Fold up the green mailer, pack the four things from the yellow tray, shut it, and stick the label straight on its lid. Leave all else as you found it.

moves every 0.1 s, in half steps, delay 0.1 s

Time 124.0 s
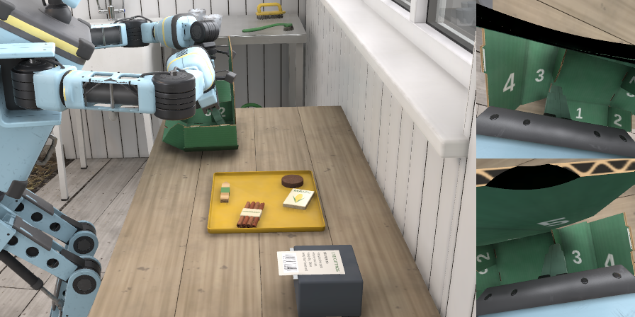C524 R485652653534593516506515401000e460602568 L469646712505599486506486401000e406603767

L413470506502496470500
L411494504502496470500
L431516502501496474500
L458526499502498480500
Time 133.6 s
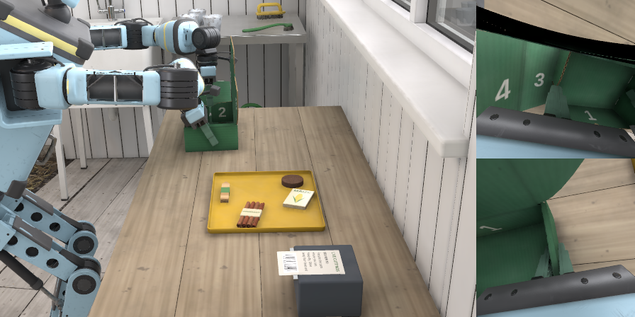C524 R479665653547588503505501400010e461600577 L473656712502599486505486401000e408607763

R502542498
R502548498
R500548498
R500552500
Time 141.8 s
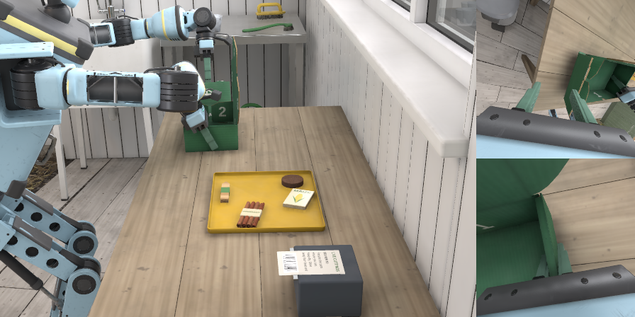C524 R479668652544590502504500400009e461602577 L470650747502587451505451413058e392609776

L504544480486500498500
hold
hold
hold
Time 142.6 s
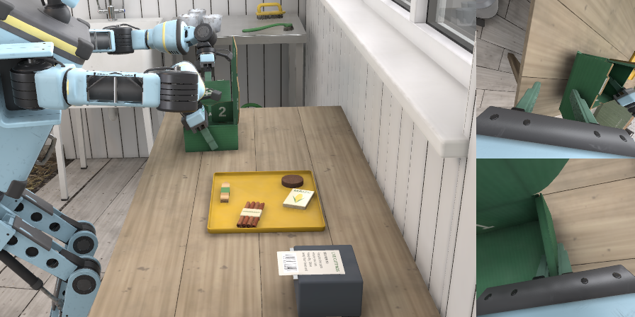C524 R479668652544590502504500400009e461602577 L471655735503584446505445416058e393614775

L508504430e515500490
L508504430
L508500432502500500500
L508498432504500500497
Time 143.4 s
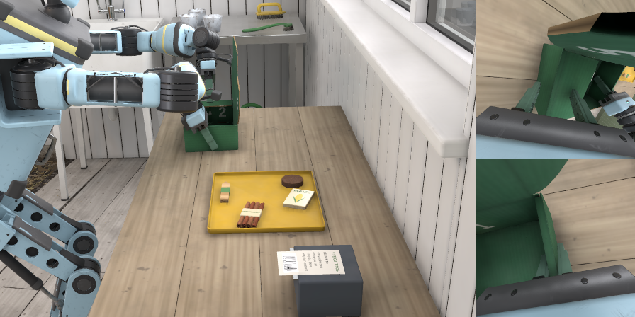C524 R479668652544590502504500400009e461602577 L473654707505589454505454411055e402613768

L508510501532492486500e506474501
L510512501534494484500
L510512501534494484500
L510514501534496486500
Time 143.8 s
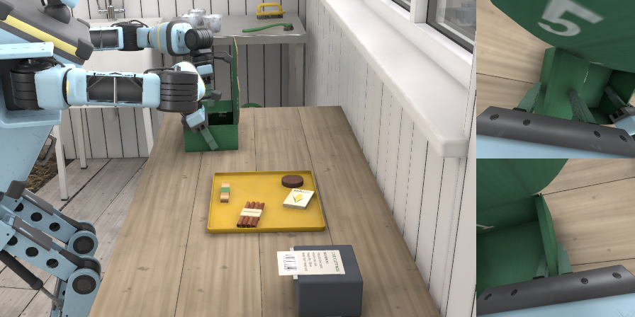C524 R479668652544590502504500400009e461602577 L474655706518596477506476403055e404608767

L510516501534496484500
L512518499532498484500
L512526501524498481500
L512532503517498476500
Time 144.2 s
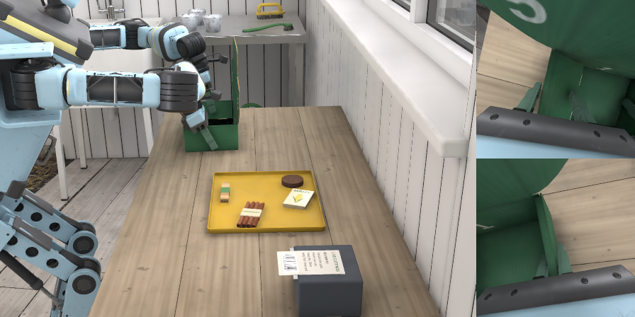C524 R479668652544590502504500400009e461602577 L476659706531595499506497400055e407607764

L507536505509500475500
L505536505503500478490
L505526513499500488500
L504512519500500496480
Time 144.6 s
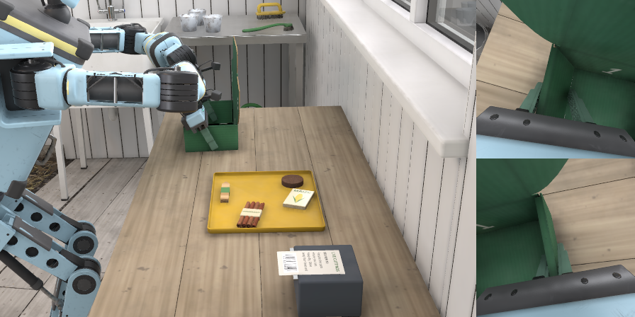C524 R479668652544590502504500400009e461602577 L476665707545589503506500400045e404611766

L502506520
L502504516500500500490e491492509
L502504516500500502483
R502536498 L504506517502500502490
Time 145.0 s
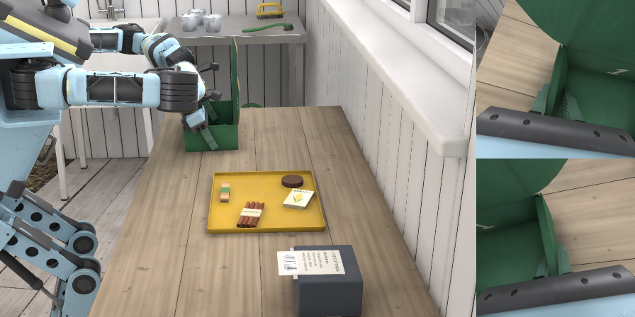C524 R479668653544590502505500400009e461602577 L476665710546589501506498400021e402610769

L503510510504498502490
L503514508504498502491
L503520508
L503526508
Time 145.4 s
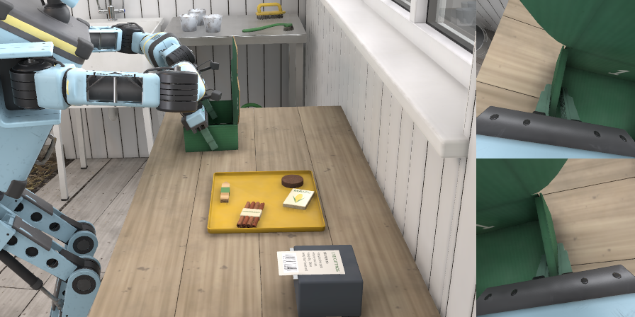C524 R479668653544590502505500400009e461602577 L476665710546589501505498400019e402610769

L503532510
L503538508
L504542502504500502497
L502540502
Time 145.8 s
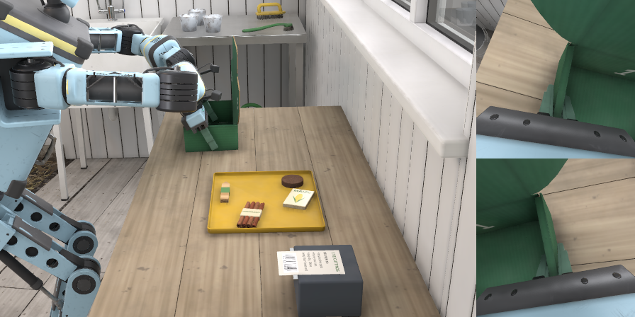C524 R479668653544590502505500400009e461602577 L476668711546589502506500400010e401612769

L502544502
L502548502
hold
hold
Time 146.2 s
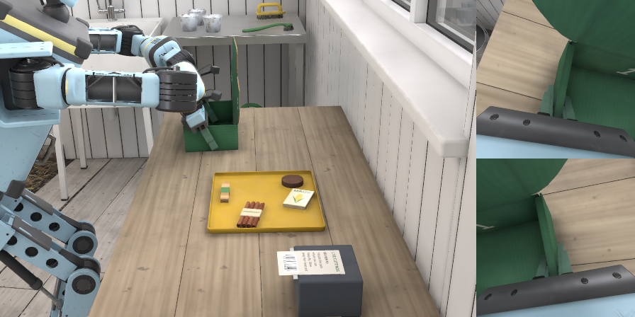C524 R479668653544590502505500400009e461602577 L476668711545589502506500400010e402612768

hold
hold
R502520498 L504524502
R502508498498498496521 L504508502500498500521
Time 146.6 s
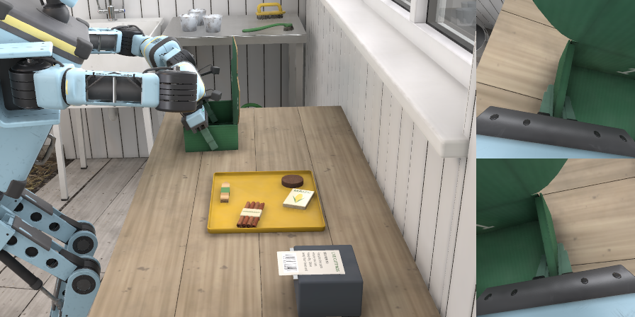C524 R479668653544590502505500400009e461602577 L476668711544590502505500400010e402612768

R502504498 L504504502
hold
R502506498500500496500 L504506500
R500502498 L500498500500500498500
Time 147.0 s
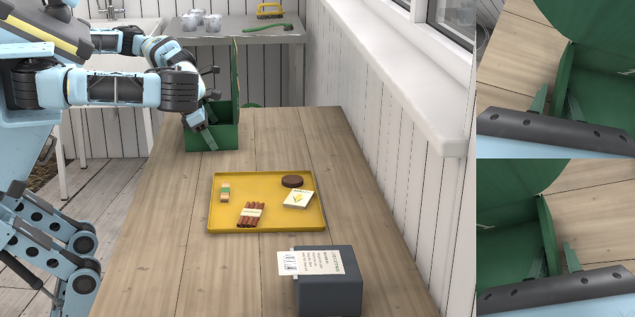C524 R479668652544590502505500400030e461602577 L476668711545589503506500400030e402612768

R486474498 L482464498e493476511
R470444496 L462422498e486458520
R460422497e500454498 L454396497e484450520
R462420498e498452500 L458398497e486452516
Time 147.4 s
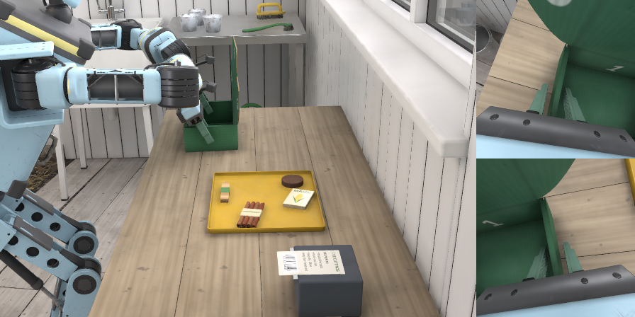C524 R472655652545589503506500400030e461596576 L469651711546589503506500400030e399605772

R472420499e498454500 L476406497e495454505
R482426498e496458500 L490422499e502462498
R492434499 L498454498e504476496
R498446500
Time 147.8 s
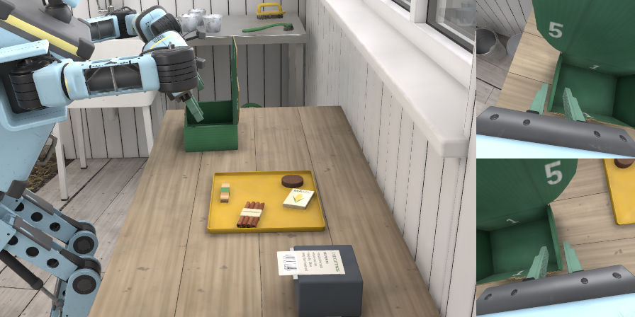C524 R469641652545589503506500400030e461587576 L467638711546589503506500400030e398597773

R500468502
hold
hold
hold
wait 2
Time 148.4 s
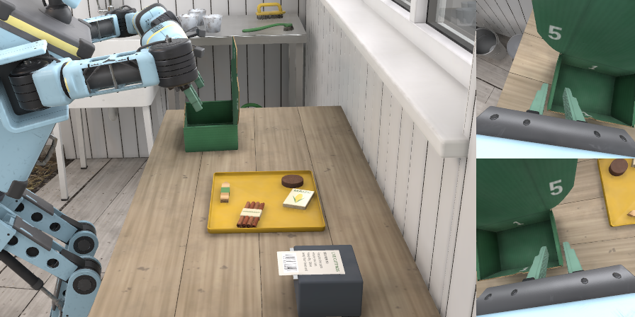C524 R469637652545589502505500400030e460585576 L467638711545589503506500400030e398597773

L498500500
hold
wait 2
B498501505
B494503518
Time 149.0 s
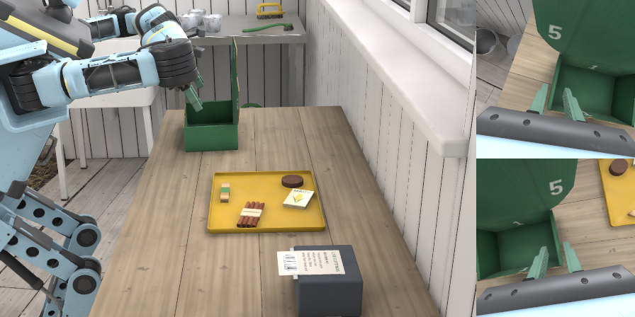C524 R469637652545589503506500400030e460585576 L466638711545589503506500400030e398597773

B488506536
B483508551
B481509560
B481509560
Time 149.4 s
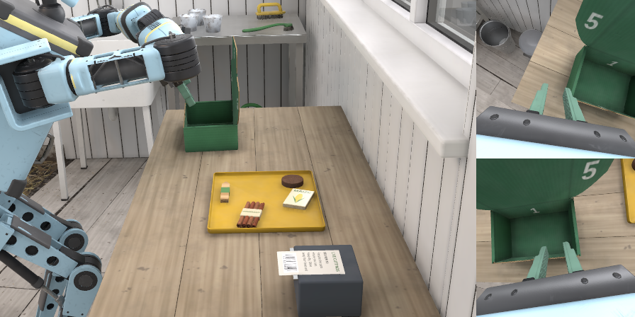C524 R458637671544589509520500402030e461585594 L448638729544589509520500402030e372597780

R502500498 B483508553
B487506540
B493503522
hold
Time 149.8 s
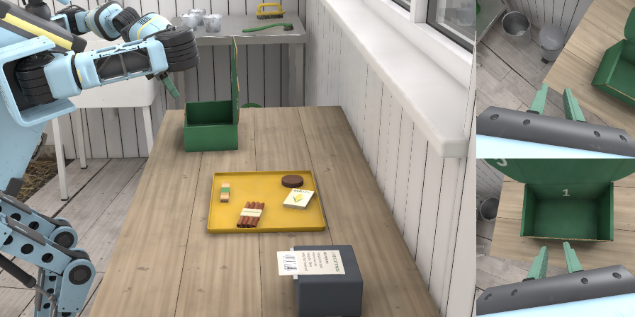C524 R447637686543589514531500405030e460585610 L430637742543589515532500405030e348597784

hold
hold
hold
hold
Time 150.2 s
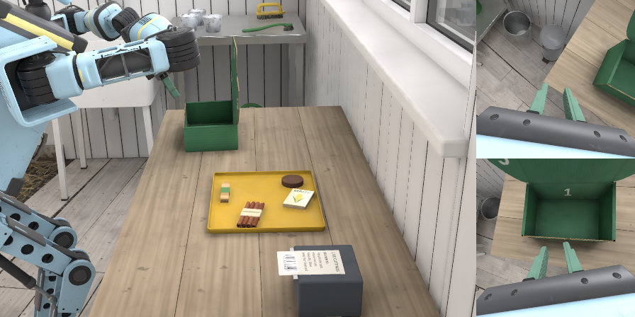C524 R448637685543589514531500405030e460585610 L431638741543589515532500405030e349597784

hold
L500500500
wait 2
R503500490500500500530
R518500446500496502500
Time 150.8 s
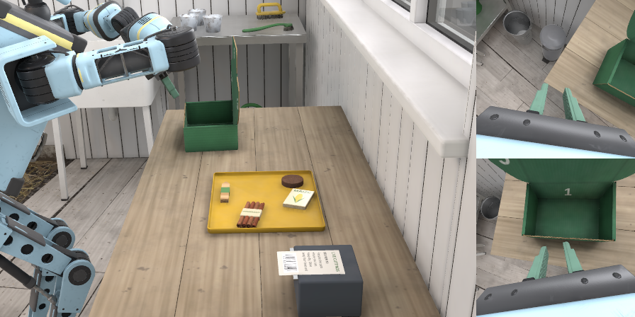C524 R448637685543589514531500405031e460585609 L430638741543589515532500405030e349597784

R534500395498488504500
R541500370495474509500e496512330
R542500366492460515500e473512316
R544498366490452517500e451516313
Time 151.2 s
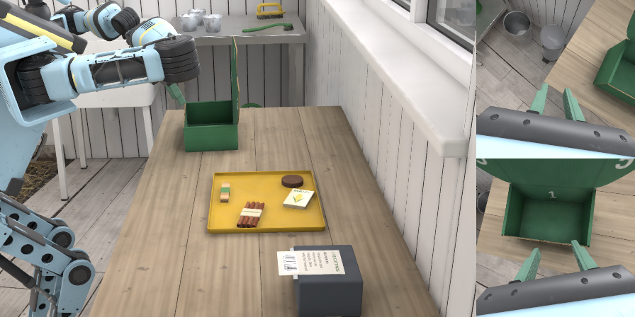C524 R455637663536592518544500410060e459587576 L430638741543589515532500405030e349597784

R544498364488450515500e435522333
R547500360486450514500e424524356
R549502361484450514500e425522384
R550504365484448512500e432522411
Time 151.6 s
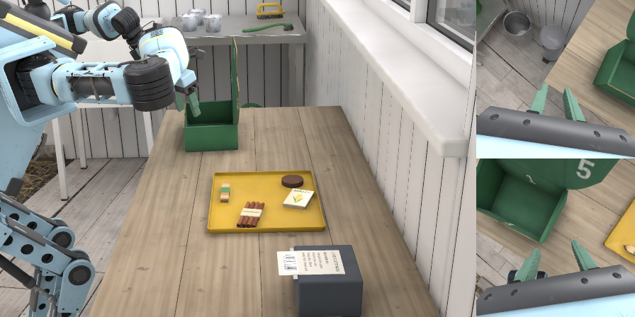C524 R464637634518596520574500432060e443592544 L430638741543589515532500405030e348597784

R550508369483448510500e443518437
R549510375481448510500e457512457
R550510381479448508500e469508472
R550512387479448506500e478506481
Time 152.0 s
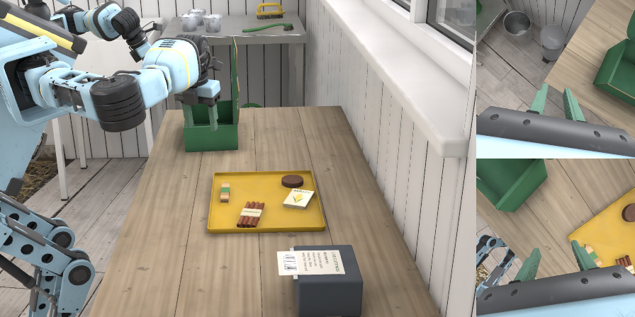C524 R476639603503599511595501469060e433595533 L430638741543589515532500405030e348597784

R547514395479450504500e485504488
R545514407484464500500
R540512420490480499500
R524508450
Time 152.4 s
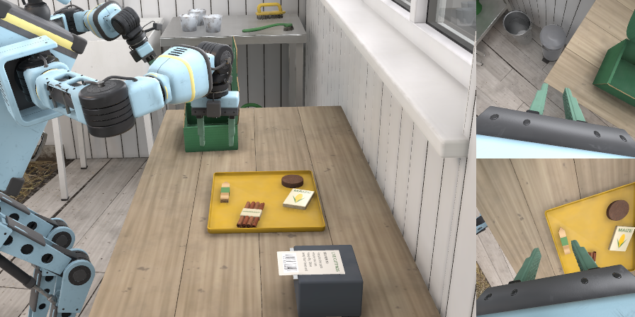C524 R484641584500600501600500494060e429596530 L430638741543589515532500405030e348597784

R510502481
hold
hold
hold
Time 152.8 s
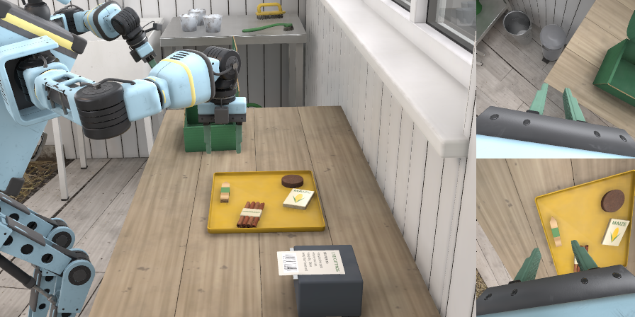C524 R486642580500600500600500496060e429596530 L430638741543589515532500405030e348597784

hold
hold
R500498502
hold
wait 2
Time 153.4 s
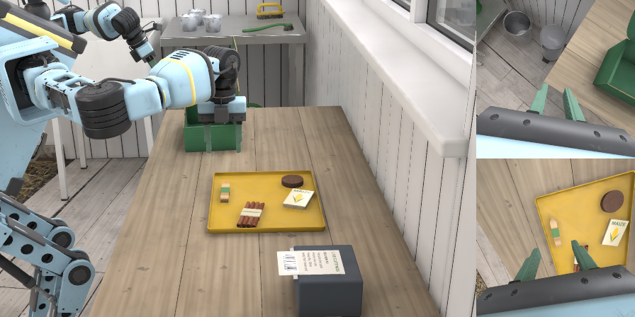C524 R486641580500600500600500496060e429596530 L430638741543589515532500405030e348597784

R500530498500500500475
R498558496
R499574494500502500500
R498574496
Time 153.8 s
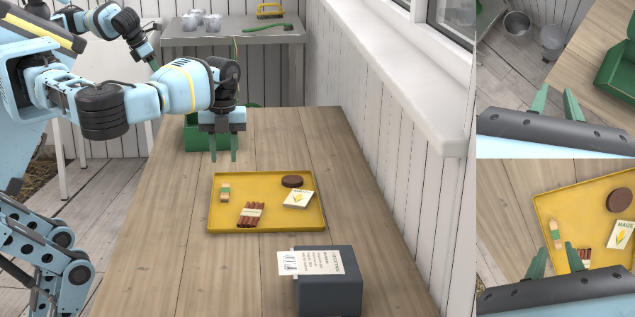C524 R486652579500600500600500496035e428598529 L430638741543589515532500405030e348597784

R498570498500502500500
R500562500
R502548500
R500538500
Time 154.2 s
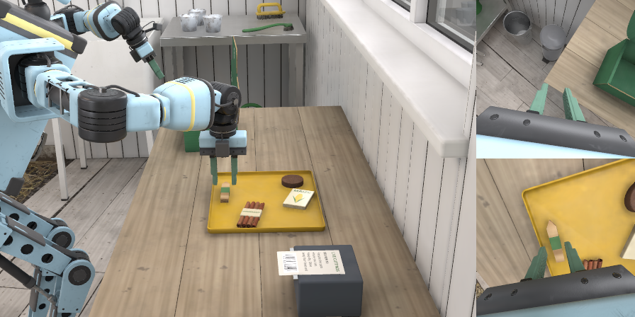C524 R486665579500600500600500495035e428599530 L430638741543589515532500405030e348597784

R498524500
R500512500
hold
R500502500
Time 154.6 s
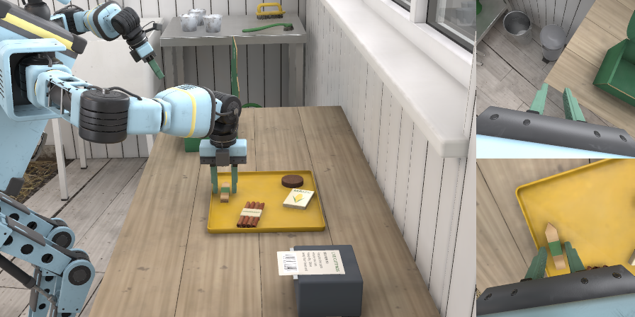C524 R486668579500600500600500495035e429599530 L430638741543589515532500405030e348597784

R500500500500500500489
hold
hold
hold
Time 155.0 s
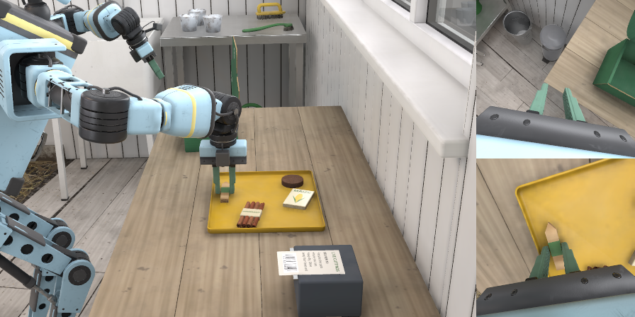C524 R486668579500600500600500495024e429599530 L430638741543589515532500405030e348597784

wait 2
R500500500500500500497
hold
R500500500500500500497
hold
R500500500500500500497
hold
R500470500
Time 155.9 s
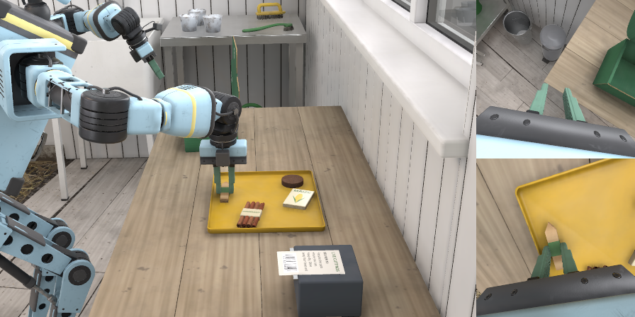C524 R486668579500600500600500495020e429599530 L430638741543589515532500405030e348597784

R500416500
R497378510500504500500
R489370525500512500500
R475396557500526500500
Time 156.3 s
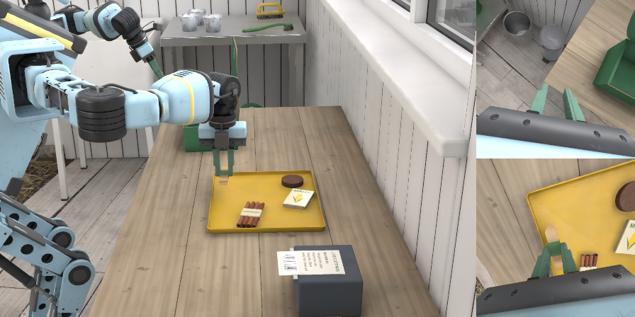C524 R485650580500600500600500492020e428597530 L430638741543589515532500405030e348597784

R457436596500542500500e539482531 Le500500502
R449470623498554502500e553480546
R452486635498556502500e565480564
R459498642500556502500e571480581
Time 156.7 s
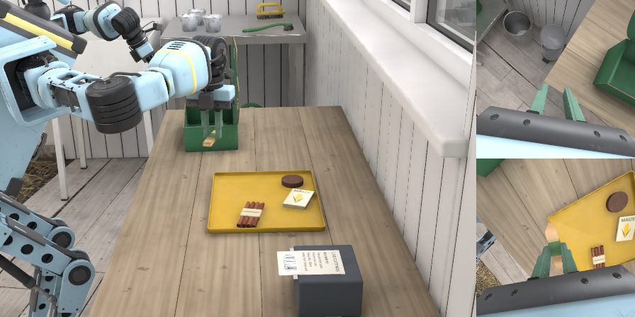C524 R477637601500600499592499461020e439593539 L430638741543589515532500405030e349597784

R469502643502558500500e571478595
R481502643502558500500
R489504642500556500500
R493506642500556500500
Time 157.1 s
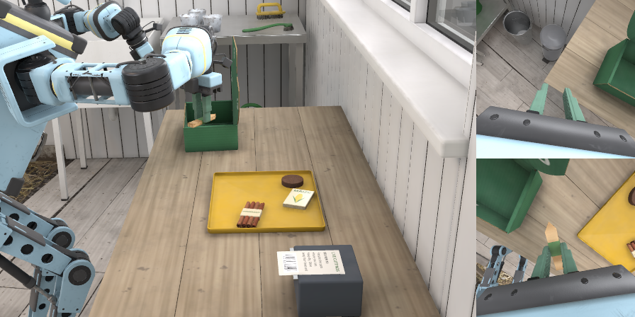C524 R471637632500600499568500427020e454589562 L430638741543589515532500405030e349597784

R498506639502558500500e538484625
R500506635502558498500
R501504631502556498500
R500514623502550500500
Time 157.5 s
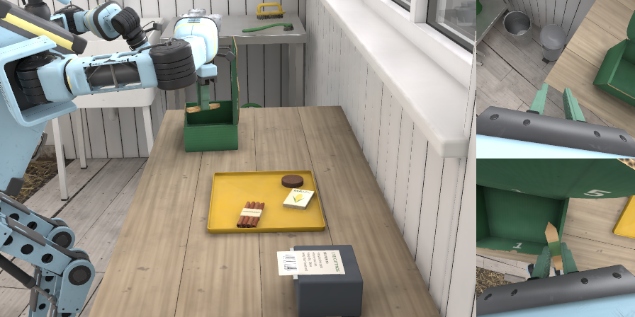C524 R471638662500600499532499405020e461587590 L430638741543589515532500405030e349597784

R501528609500542500500
R503552581500530498500
R503580543e499534542
R503594512e501540508
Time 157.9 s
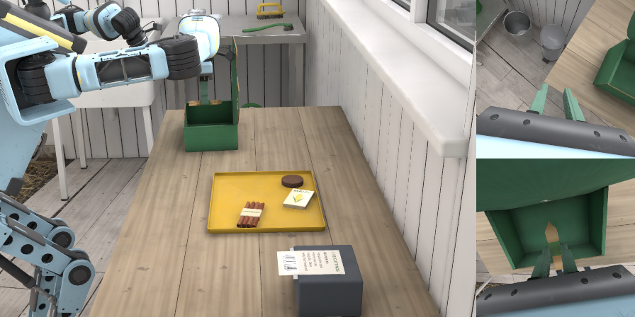C524 R471646683500600499506499400020e461592608 L430638742543589515532500405030e349597784

R502594500502500500500e502544502
R502576498e500538498
R502552498e500526500
R500534498e500514500
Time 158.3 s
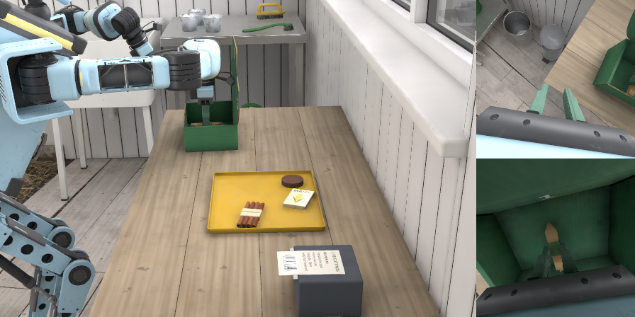C524 R471664683500600500506500400020e461599608 L430638741543589515532500405030e349597784

R500524498
R500514500
hold
hold
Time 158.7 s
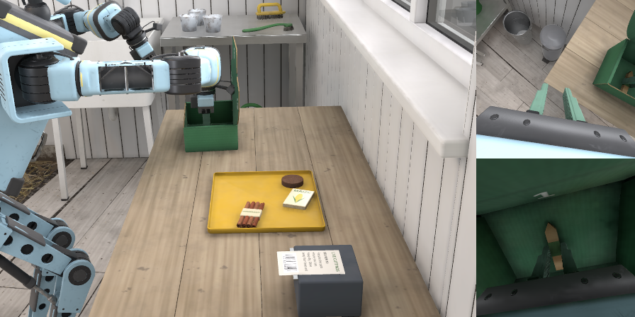C524 R471668683500600500506500400020e461601608 L430638741543589515532500405030e349597784

R500502500500500500509
hold
hold
hold
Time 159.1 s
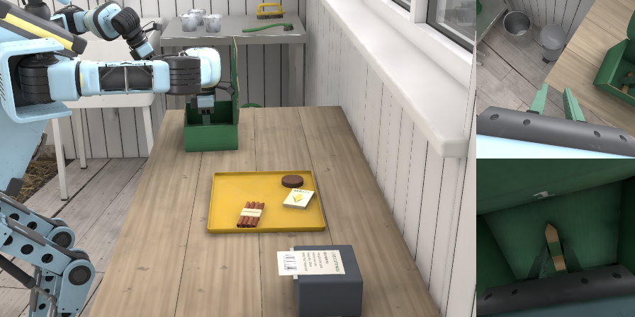C524 R471669683500600500506500400029e461601608 L430638741543589515532500405030e348597784

R500490500
R500444500
R500394498
R501370488e500434484
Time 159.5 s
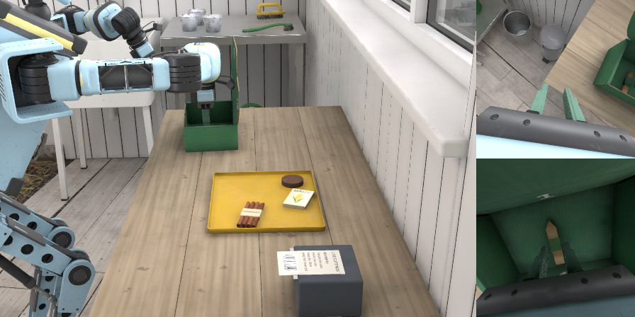C524 R471657683500600500506500400029e461596607 L430638741543589515532500405030e349597784

R500378470500498500540e500438470
R501418424500494500540e501458424
R502464379500488500537
R503488355500478502500
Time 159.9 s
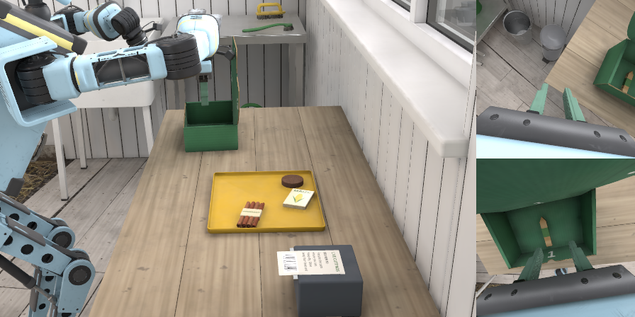C524 R471639668501600500511500401065e461587592 L430638742543589514532500405030e348597784

R501496351498470502500
R503494351498464500500e464510361
R507494352500464500500e451508365
R519496355500464502500e446512381
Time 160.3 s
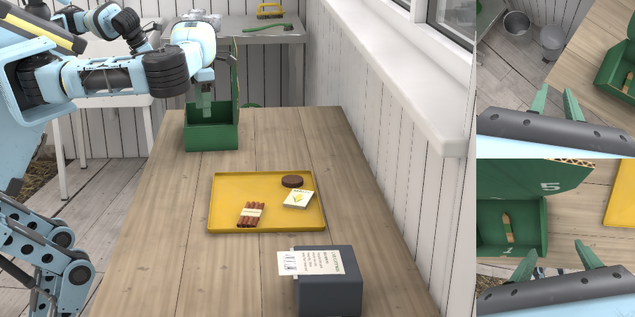C524 R472637636501600501534500406073e454589562 L430638741543589514532500405030e348597784

R537500359498464502500e442518394
R556502368498464500500e447518417
R569504379498464500500e457516441
R581506393498464500500e472510464
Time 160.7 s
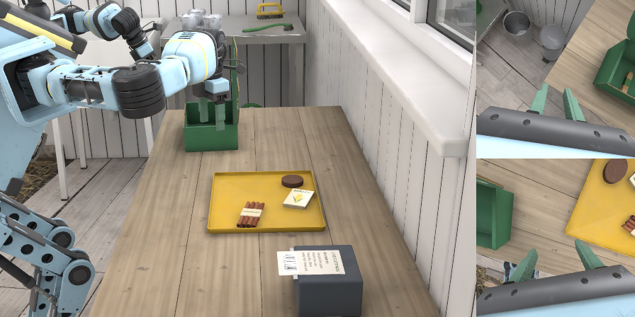C524 R482637608500600500558500419073e442592543 L430638741543589515532500405030e348597784

R592510404498464502500e488506484
R599510415500466500500e502502502
R600510421500464500500e512500516
R597508427498464498500e521498525
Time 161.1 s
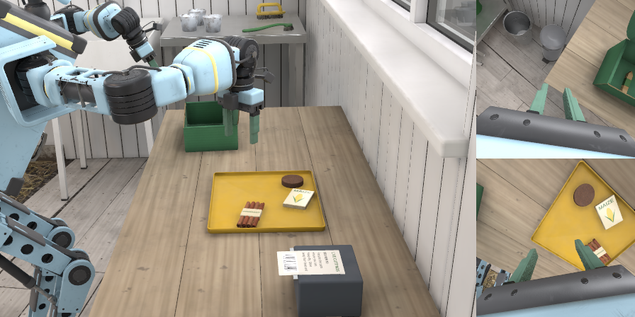C524 R502639588499600501577501437073e442593542 L430638741543589515532500405030e348597784

R593508432498464498500e526498533
R588510436498466498500e531496542
R584510439500468500500
R575508446500480498500
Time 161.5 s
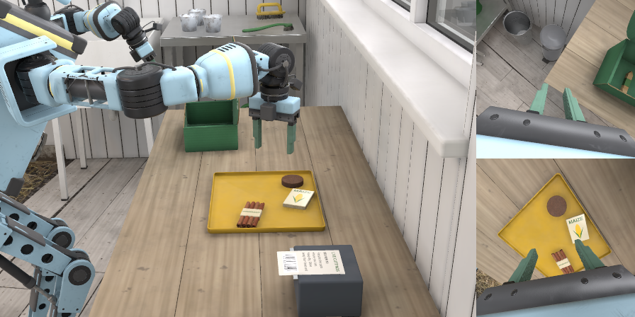C524 R521641574499600501591501458073e448593551 L430638741543589515532500405030e348597784

R566506455498492498500
R544504471
R519502490
hold
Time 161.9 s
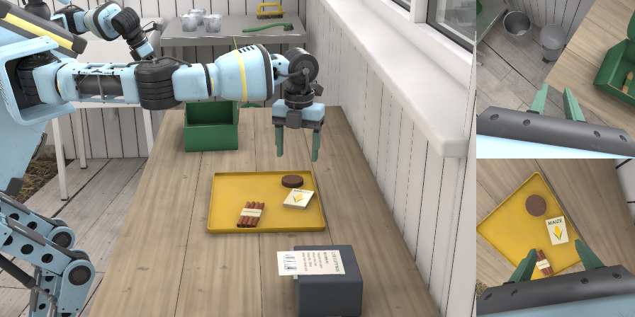C524 R530642567499600500592501461073e454593561 L430638741543589515532500405030e349597784

hold
R499528490
R496558479
R495574477
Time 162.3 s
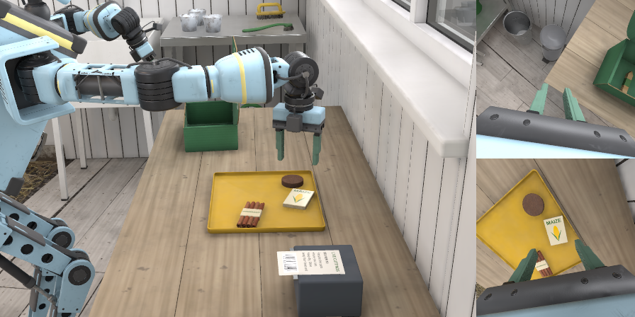C524 R529647565500600499592500461073e453595559 L430638741543589515532500405030e348597784

R496572483
R497570492
R498564496
R500552498
